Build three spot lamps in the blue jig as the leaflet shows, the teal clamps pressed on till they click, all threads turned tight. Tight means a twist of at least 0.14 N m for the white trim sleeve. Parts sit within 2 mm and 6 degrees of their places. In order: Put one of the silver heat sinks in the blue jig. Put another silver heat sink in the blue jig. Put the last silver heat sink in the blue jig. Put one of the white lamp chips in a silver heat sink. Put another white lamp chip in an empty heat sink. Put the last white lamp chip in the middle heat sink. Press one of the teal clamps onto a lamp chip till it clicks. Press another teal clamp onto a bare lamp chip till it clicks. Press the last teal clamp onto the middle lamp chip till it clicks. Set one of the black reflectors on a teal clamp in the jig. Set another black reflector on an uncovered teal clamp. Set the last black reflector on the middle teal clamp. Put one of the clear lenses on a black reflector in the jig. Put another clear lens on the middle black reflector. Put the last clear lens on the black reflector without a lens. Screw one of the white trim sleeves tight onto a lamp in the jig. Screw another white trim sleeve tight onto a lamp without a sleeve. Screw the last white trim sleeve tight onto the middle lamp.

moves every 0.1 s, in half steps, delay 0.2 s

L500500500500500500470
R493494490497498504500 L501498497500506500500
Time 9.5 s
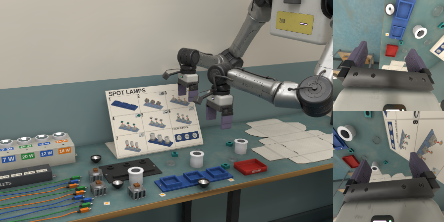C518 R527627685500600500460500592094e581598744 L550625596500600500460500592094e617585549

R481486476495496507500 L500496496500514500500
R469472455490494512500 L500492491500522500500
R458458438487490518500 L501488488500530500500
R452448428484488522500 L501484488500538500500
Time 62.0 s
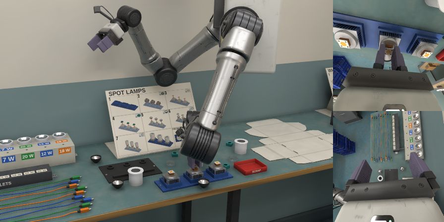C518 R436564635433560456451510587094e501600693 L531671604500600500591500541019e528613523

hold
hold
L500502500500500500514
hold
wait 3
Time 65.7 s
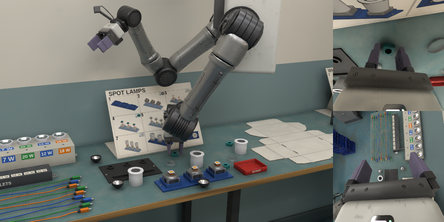C518 R436564635433560456451510587094e501600693 L514684660500600500599500511040e516619581

hold
L499500498500500500476
hold
hold
hold
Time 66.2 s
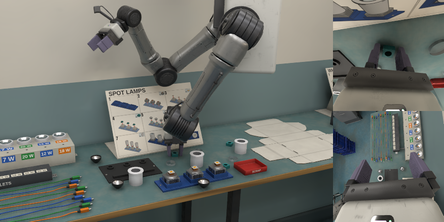C518 R436564635433560456451510587094e501600693 L513684660500600500599500511040e516619581

hold
hold
hold
hold
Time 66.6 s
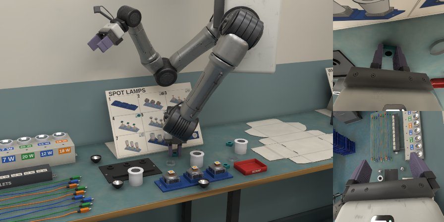C518 R436564635433560456451510587094e501600693 L513684660500600500599500511026e516619581

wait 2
L500478500
L499454498e481492489
L498430483e473488473
L497422463500498500500e473488455
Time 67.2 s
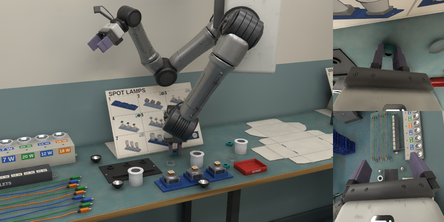C518 R436564635433560456451510587094e501600693 L514680660500600500599500511026e515619580

L495436433500492500500e480492429
L493458410500486500500
L491482393499482498500
L491494388499484498500
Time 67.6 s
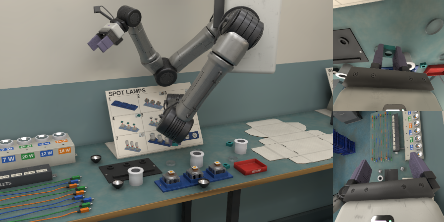C518 R436564635433560456451510587094e501600693 L513668651500600501599500514026e511617572

L491502388498484501500
L492502390498486501500
L493502389500486500500
L493500392500486500500
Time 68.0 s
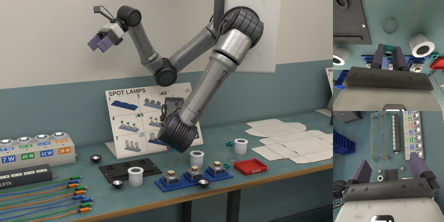C518 R436564635433560456451510587094e501600693 L511666626500600500596500527026e513615544

L491500393500484500500
L491502397499484498500
L492504408499488498500e519460419
L494506427500490500500e516466438
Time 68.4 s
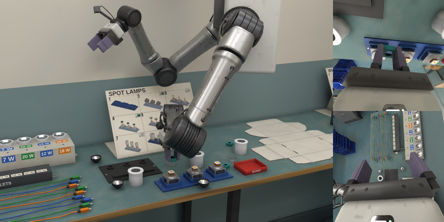C518 R436564635433560456451510587094e501600693 L510666606500600500593500536026e517611528

L497510459
L499512485
L499508498
L500504500
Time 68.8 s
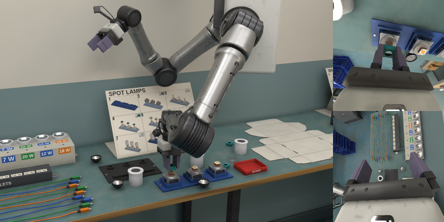C518 R436564634433560456451510587094e501600693 L509668594500600501591500541026e521604515

hold
hold
L501502502
L501504502
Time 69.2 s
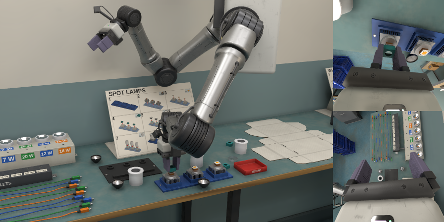C518 R436564634433560456451510587094e501600693 L509669593500600500591500541026e522604515

L500510500
L500516500
L500518500
L500518500
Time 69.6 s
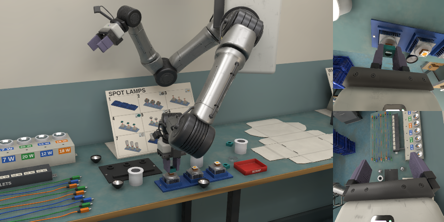C518 R436564635433560456451510587094e501600693 L509671594500600500591500541026e522605515

L498516501
L498516501
L500522500
L500528500
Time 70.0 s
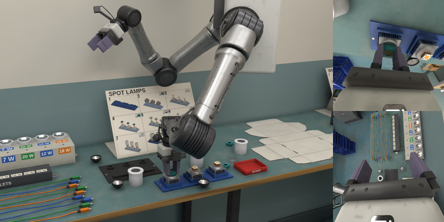C518 R436564634433560456451510587094e501600693 L509673594500600500591500541026e522605516

hold
hold
L500520500
L500512500
L500506500
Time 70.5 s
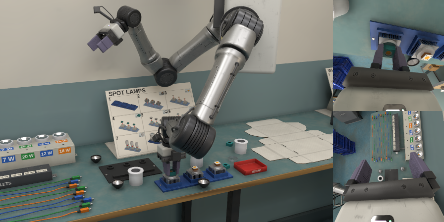C518 R436565634433560456451510587094e501600693 L509673594500600500591500541026e522605516

L500502500498498501513
L500500500
L500500500500500500500
hold
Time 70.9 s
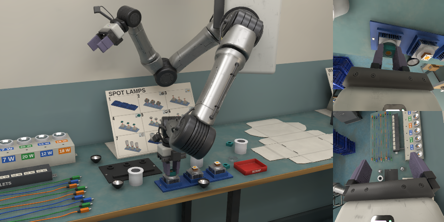C518 R436564635433560456451510587094e501600693 L509673594500600500591500541026e522606516

hold
hold
L500498500
L500484500
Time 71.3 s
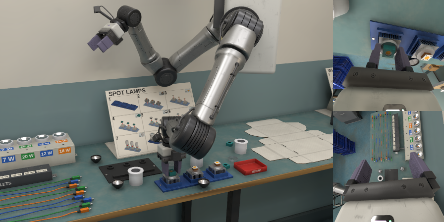C518 R436564635433560456451510587094e501600693 L509673594500600500591500541039e522606516

L500468500
L498462501
L498468501
L500482500
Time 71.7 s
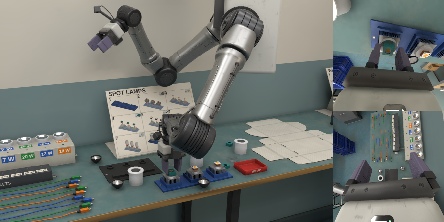C518 R436564635433560456451510587094e501600693 L509670594500600500591500541039e522605515

hold
hold
hold
B498499500
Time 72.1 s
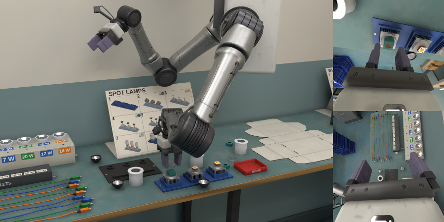C518 R436564635433560456451510587094e501600693 L509665594500600500591500541039e521604514

B491496500
B482490500
B472484500
B462479500
B454475500
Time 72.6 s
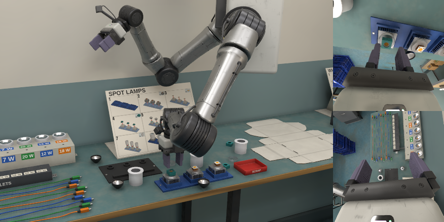C518 R439564635433560456451510587094e504600695 L511665594500600500591500541039e525604516

B448471500
B443468500
L501500502 B439466500
B438466500
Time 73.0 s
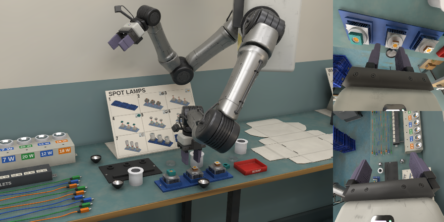C518 R457564644433560456451510587094e522600703 L530665603500600500591500541039e543604524

B438466500
B440466500
B442468500
B447471500
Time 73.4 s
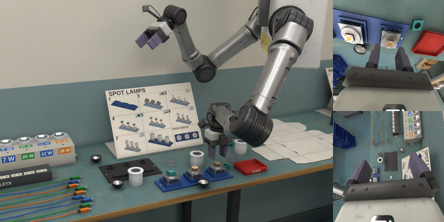C518 R487564657433560456451510587094e555600718 L560665616500600500591500541039e576604539

B454474500
B461478500
B470484500
B479489500
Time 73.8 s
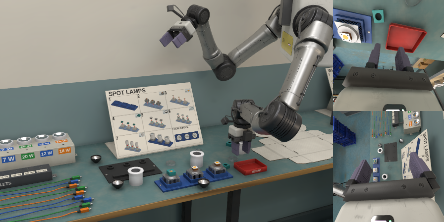C518 R509565668433560456451510587094e576600727 L582665627500600500591500541039e596604548

B489494500
hold
hold
hold
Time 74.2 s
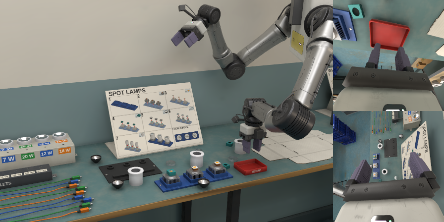C518 R517564671433560456451510587094e582600730 L590665630500600500591500541039e602604551

hold
hold
L496500520500494500500
L492500542500488500500
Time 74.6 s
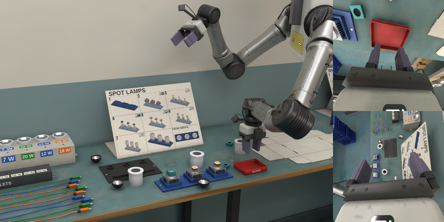C518 R517564671433560456451510587094e582600730 L589665630500600500591500541039e602604551

L488502573500482500500
L486506592500478500500
L484506602500474500500
L483506605500474500500
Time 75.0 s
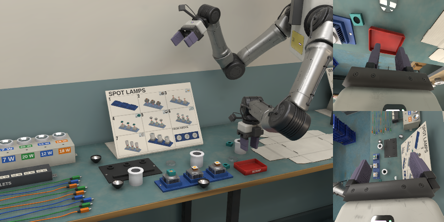C518 R517564671433560456451510587094e582600730 L588666637500600500588500548039e600608558

L481504606500474500500
L481506606500472500500
L481506606501472502500e492520605
L483506605501472502500e492514605
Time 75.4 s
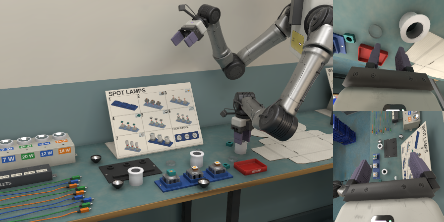C518 R517564671433560456451510587094e582600730 L585667659500600500578500563039e598617578

L481510606501472502500
L483518600500472500500
L489536575500480500500
L494550546500490500500
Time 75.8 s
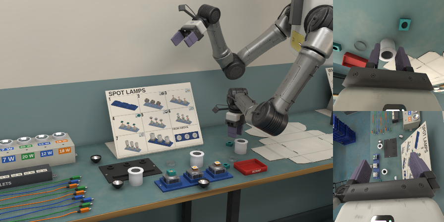C518 R517564671433560456451510587094e582600730 L580669680500600500564500577039e597620600

L497546517
L498528505
L498510501
hold
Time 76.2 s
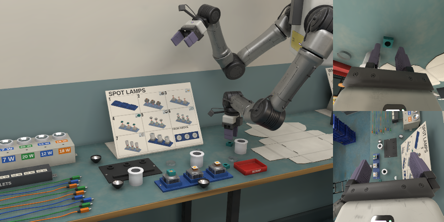C518 R517564671433560456451510587094e582600730 L579677692500600499556500583039e599621614

hold
hold
hold
L499514498500498500500
L496528497
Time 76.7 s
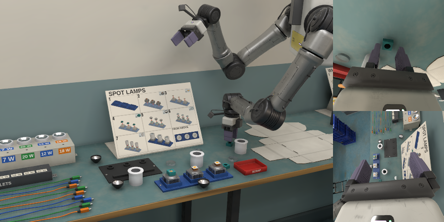C518 R517564671433560456451510587094e582600730 L579678692500600500556500583039e599621613

L496534497
L499526498
L500516500
hold
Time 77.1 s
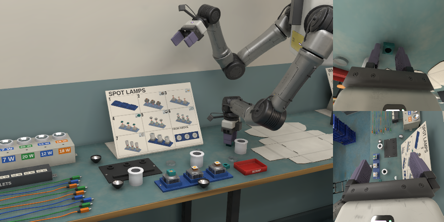C518 R517564671433560456451510587094e582600730 L578683691500600499555500583039e600622614

hold
L500500500500500500477
hold
hold
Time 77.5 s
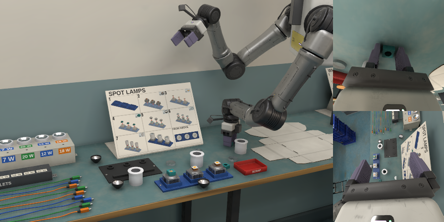C518 R517564671433560456451510587094e582600730 L578684691500600500555500583039e600622615

hold
hold
hold
hold
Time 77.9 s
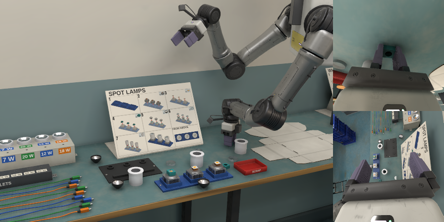C518 R517564671433560456451510587094e582600730 L578685691500600500555500583026e600622615

hold
L500478500
L500452496
L493428481
L486422460500504500500e472488449
L477436433500514500500
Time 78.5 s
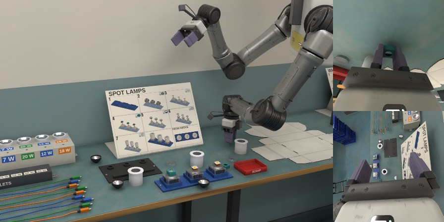C518 R517564671433560456451510587094e582600730 L578678691500600500555500583026e600621613

L470460410500522500500
L466482396500524500500
L466494392500524500500
L467500394500524500500
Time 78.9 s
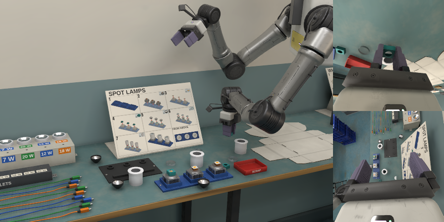C518 R517564671433560456451510587094e582600730 L573667673500600500565500576026e594618594

L467502394500522500500
L465502395499522498500
L465500395500522500500
L465500395500522500500e496454412
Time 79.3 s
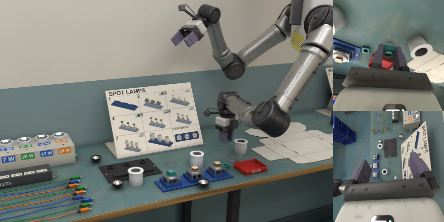C518 R517564671433560456451510587094e582600730 L566667652500600500577500564026e593612575

L467500394498522501500
L465500395498522501500
L468502397500522500500
L472504409500520500500
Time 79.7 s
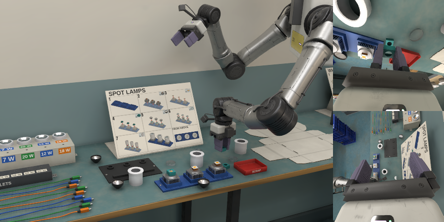C518 R517564671433560456451510587094e582600730 L559667630500600500586500551026e593603558

L477506427500516500500
L486508458
L494512483
hold
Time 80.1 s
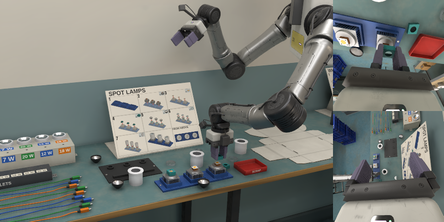C518 R517564671433560456451510587094e582600730 L554668615500600500591500541026e595596548

hold
hold
L500500500500502500500
hold
L500502500
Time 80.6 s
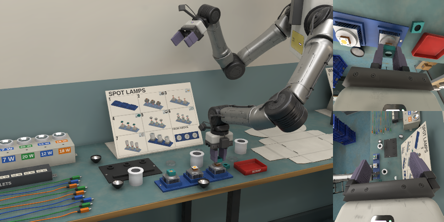C518 R517564671433560456451510587094e582600730 L554669614500600500591500541026e595597548

L500504500
L500508500
L500512500
L500516500
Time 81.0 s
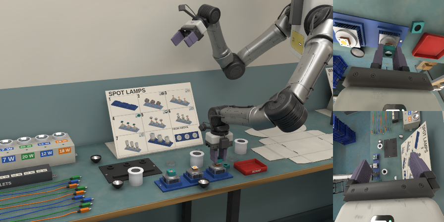C518 R517564671433560456451510587094e582600730 L554669615500600500591500541026e595597549

L500518500
L500518500
L500518500
L500520500
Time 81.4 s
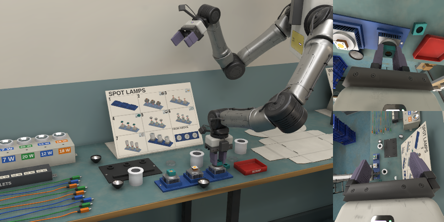C518 R517564671433560456451510587094e582600730 L554673614500600500591500541026e595598549

L501526502
L501528502
hold
hold
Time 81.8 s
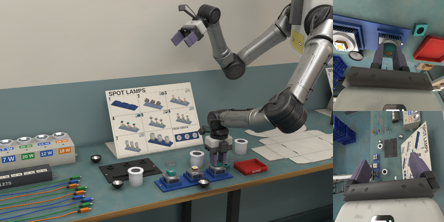C518 R517564670433560456451510587094e582600730 L554673614500600500591500541026e596598550

hold
L503520501
L503514501
L503508501
L503502501499500498513
hold
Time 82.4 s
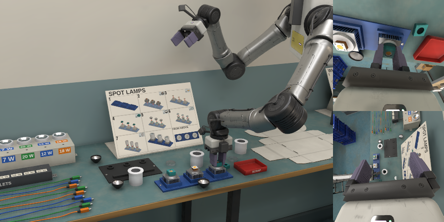C518 R517565671433560456451510587094e582600730 L554673614500600500591500541026e596599550

hold
hold
L500500500
hold
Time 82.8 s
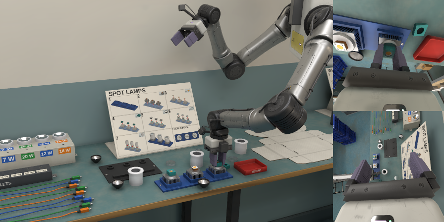C518 R517564671433560456451510587094e582600730 L554673614500600500591500541033e596599550

L500496500
L504482504500502500500
L504468509500504500500
L505470511501516502500
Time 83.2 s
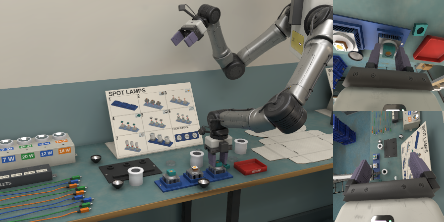C518 R517564671433560456451510587094e582600730 L554673615500600500591500541039e595598550

L505482511500528500500
L509494513500536500500
L511496517500538500500
L512498519500538500500
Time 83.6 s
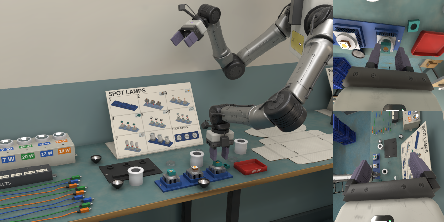C518 R517564671433560456451510587094e582600730 L556668616500600500595500531039e594597549

L512500519500536500500
L512500519500538500500
L512500519500538500500
L512500519500538500500
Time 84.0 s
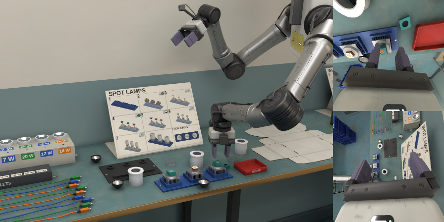C518 R517564671433560456451510587094e582600730 L558667620500600500600500502039e592596551

L512502519500536500500
L511502517500536500500
L511502517500538500500e483494511
L511504517500538500500
